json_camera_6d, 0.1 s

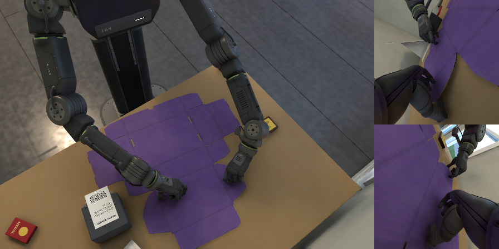R -48 251 1040, 8 78 62, 98 -16 7, 25, tips 12 13 90, 13 66 91, 5 36 63, -9 34 56, -18 32 50. L 170 194 1072, 11 77 63, 75 -48 45, 25, tips 12 -13 90, 13 -66 92, 5 -37 63, -8 -34 56, -18 -33 50. Base. Camera 1038, 1 -47 -88
{"right": {"position": [-0.048, 0.251, 1.040], "rotation": [-0.157, -0.604, 0.781, 0.984, -0.159, 0.074], "gripper": 0.025, "thumb": [0.012, 0.013, 0.090], "index": [0.013, 0.066, 0.091], "middle": [0.005, 0.036, 0.063], "ring": [-0.009, 0.034, 0.056], "little": [-0.018, 0.032, 0.050]}, "left": {"position": [0.170, 0.194, 1.072], "rotation": [-0.652, -0.421, 0.631, 0.749, -0.483, 0.453], "gripper": 0.025, "thumb": [0.012, -0.013, 0.090], "index": [0.013, -0.066, 0.092], "middle": [0.005, -0.037, 0.063], "ring": [-0.008, -0.034, 0.056], "little": [-0.018, -0.033, 0.050]}, "base": [0.000, 0.000, 0.000]}

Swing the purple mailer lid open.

{"right": {"position": [-0.049, 0.255, 1.048], "rotation": [-0.157, -0.608, 0.779, 0.985, -0.158, 0.076], "gripper": 0.026, "thumb": [0.017, 0.013, 0.092], "index": [0.013, 0.066, 0.092], "middle": [0.005, 0.036, 0.063], "ring": [-0.009, 0.034, 0.055], "little": [-0.017, 0.032, 0.050]}, "left": {"position": [0.169, 0.196, 1.074], "rotation": [-0.652, -0.422, 0.629, 0.749, -0.483, 0.453], "gripper": 0.026, "thumb": [0.014, -0.013, 0.091], "index": [0.013, -0.066, 0.092], "middle": [0.005, -0.036, 0.062], "ring": [-0.009, -0.034, 0.056], "little": [-0.018, -0.033, 0.050]}, "base": [0.000, 0.000, 0.000]}
